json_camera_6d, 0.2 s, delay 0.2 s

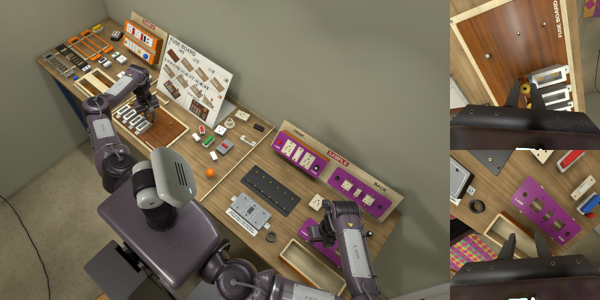R 343 332 1136, -1 53 85, 100 -6 4, 37. L -369 -163 1532, -1 54 84, -90 36 -23, 21. Base. Camera 1270, 0 -53 -85
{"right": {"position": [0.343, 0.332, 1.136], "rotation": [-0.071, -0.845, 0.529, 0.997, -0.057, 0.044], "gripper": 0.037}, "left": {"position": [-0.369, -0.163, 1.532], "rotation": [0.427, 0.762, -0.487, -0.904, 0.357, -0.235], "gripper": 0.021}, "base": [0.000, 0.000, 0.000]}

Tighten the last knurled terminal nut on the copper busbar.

{"right": {"position": [0.343, 0.332, 1.136], "rotation": [-0.071, -0.846, 0.529, 0.997, -0.057, 0.043], "gripper": 0.037}, "left": {"position": [-0.369, -0.164, 1.531], "rotation": [-0.266, 0.815, -0.515, -0.964, -0.230, 0.135], "gripper": 0.001}, "base": [0.000, 0.000, 0.000]}
